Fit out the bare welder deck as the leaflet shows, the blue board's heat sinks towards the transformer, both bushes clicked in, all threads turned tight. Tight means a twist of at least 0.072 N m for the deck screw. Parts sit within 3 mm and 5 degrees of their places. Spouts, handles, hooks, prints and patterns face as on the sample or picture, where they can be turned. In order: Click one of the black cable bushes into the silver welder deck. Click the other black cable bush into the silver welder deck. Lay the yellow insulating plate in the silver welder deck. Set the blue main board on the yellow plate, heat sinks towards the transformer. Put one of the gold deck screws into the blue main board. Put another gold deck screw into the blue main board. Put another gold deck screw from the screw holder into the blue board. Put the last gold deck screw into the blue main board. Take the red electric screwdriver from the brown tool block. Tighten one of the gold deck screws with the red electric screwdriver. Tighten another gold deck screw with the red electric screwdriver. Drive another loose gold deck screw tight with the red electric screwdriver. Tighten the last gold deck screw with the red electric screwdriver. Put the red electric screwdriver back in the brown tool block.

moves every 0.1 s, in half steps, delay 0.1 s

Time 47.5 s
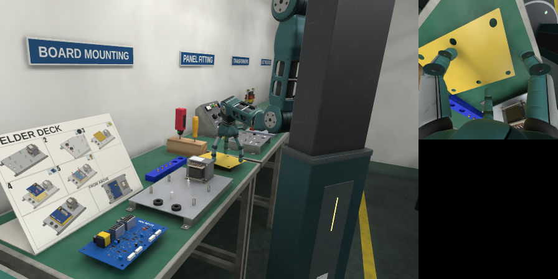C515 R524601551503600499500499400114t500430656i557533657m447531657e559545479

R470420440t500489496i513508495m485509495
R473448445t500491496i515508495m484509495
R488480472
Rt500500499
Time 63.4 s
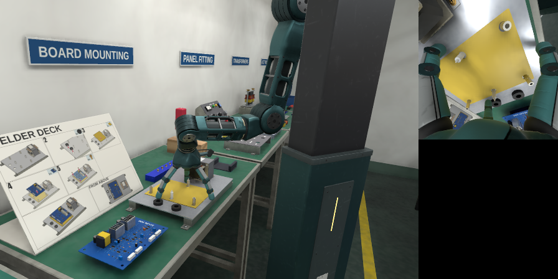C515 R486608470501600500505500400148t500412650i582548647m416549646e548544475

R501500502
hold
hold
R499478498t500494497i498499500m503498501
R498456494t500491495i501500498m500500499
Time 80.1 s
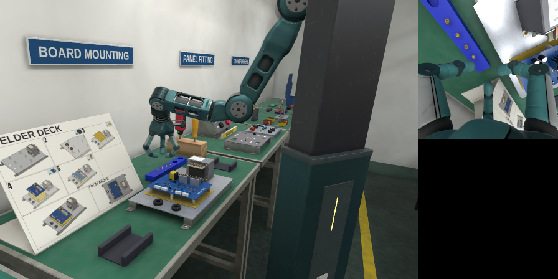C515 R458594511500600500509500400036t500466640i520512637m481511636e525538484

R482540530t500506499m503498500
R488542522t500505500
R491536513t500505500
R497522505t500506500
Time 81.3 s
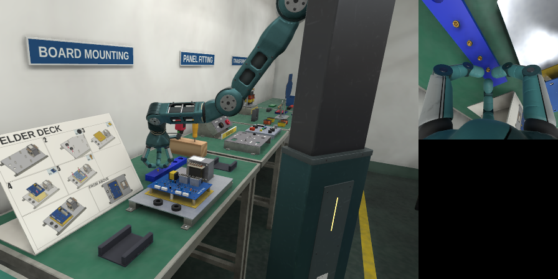C515 R454609518500600500509500400016t500483637i514508636m486508636e518534488

R500516500
R500504500
Ri501501500
hold
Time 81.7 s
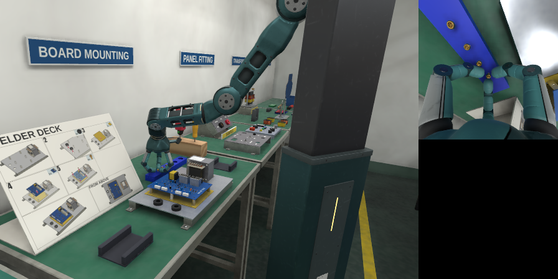C515 R454613518500600500509500400016t500483636i514508636m485508636e517533488

Rt500503500i498499500m502499500
Rt500505501i496498501m504498501
hold
Rt500504500i496498500m504498500
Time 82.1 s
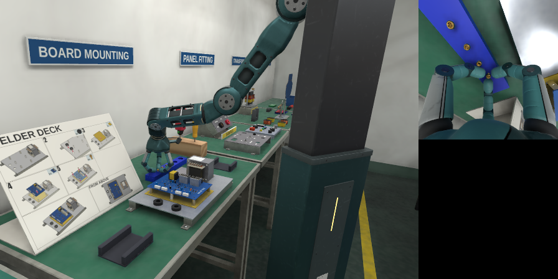C515 R454613518500600500509500400012t500486636i512507636m487507636e517533488

Rt500504500i496498500m504497500
Rt500502500i498499500m502499500
Rt500501499i498499498m502499498
hold
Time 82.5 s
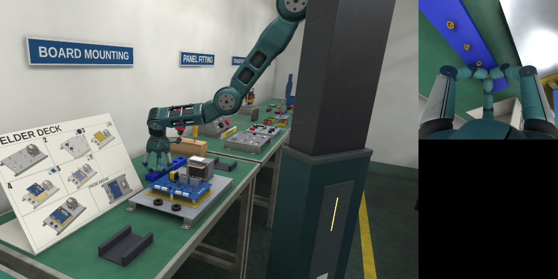C515 R454613518500600500509500400005t500490637i510506637m490506637e517533488

hold
R500496500
R500488500
R500480500
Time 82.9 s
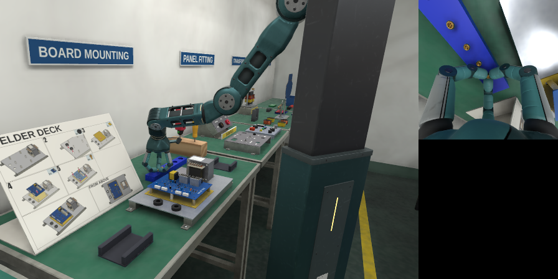C515 R455613518500600500509500400006t500489636i510506636m490506636e517533488

R499476498
R502470491499498498500
R501464477499496498500
R501462448499488496500
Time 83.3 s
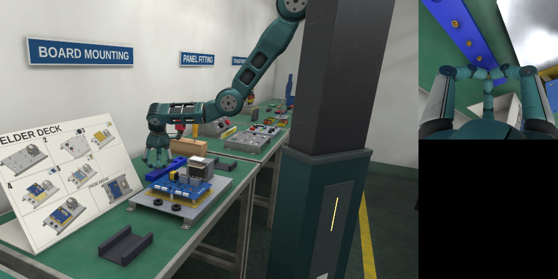C515 R455608518500600500510500400006t500489636i510506636m490506636e519534487

R503464418497482497500
R506472400496478495500
R504478394498478492500
R504484393498476492500
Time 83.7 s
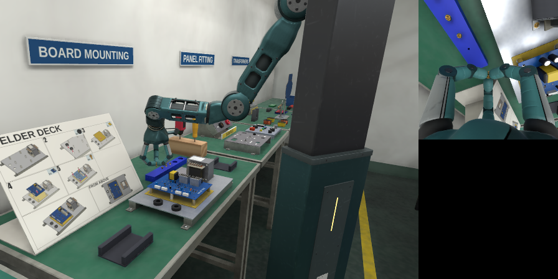C515 R455600502503600499521499402006t500489636i510506636m490506636e523537481

R504488394498476494500
R504494394498478494500
R504500401498480494500
R505508424498484494500
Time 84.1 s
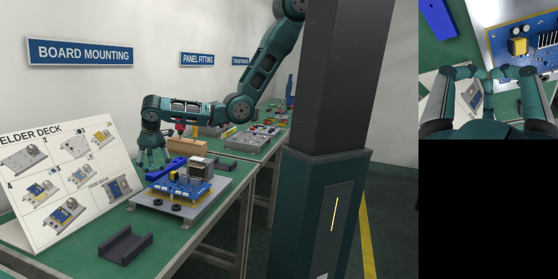C515 R456598479508600500537497407006t500489636i510506636m490506636e524537474

R502516451497488497500
R500514479498494499500
R501506496
hold
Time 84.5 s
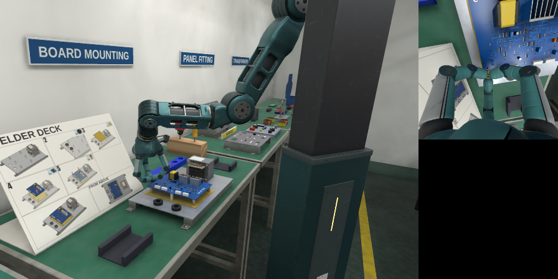C515 R457600468510599500546495411006t500489636i510506636m490506636e523536469

hold
R500504500
R498508501
R498512501
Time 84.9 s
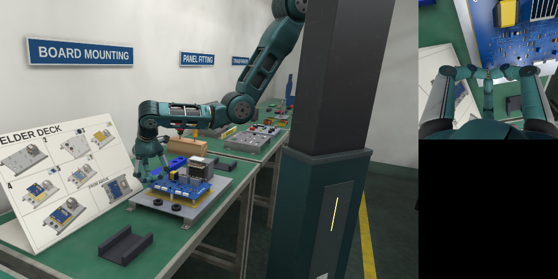C515 R457600468510599499546495411006t500489636i510506636m490506636e523536469

R499512502
R501512502
R500510500
hold
